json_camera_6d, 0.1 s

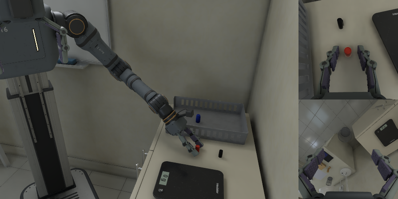R -231 -65 477, 0 88 47, 87 -24 44, 106. L 187 190 940, 66 75 0, -48 41 -78, 46. Camera 637, -1 -88 -47
{"right": {"position": [-0.231, -0.065, 0.477], "rotation": [-0.501, -0.406, 0.764, 0.865, -0.239, 0.441], "gripper": 0.106}, "left": {"position": [0.187, 0.190, 0.940], "rotation": [0.583, -0.511, -0.631, -0.477, 0.414, -0.775], "gripper": 0.046}}

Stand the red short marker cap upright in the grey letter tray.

{"right": {"position": [-0.231, -0.065, 0.477], "rotation": [-0.501, -0.406, 0.764, 0.865, -0.239, 0.441], "gripper": 0.106}, "left": {"position": [0.187, 0.190, 0.941], "rotation": [0.583, -0.512, -0.631, -0.476, 0.414, -0.776], "gripper": 0.006}}
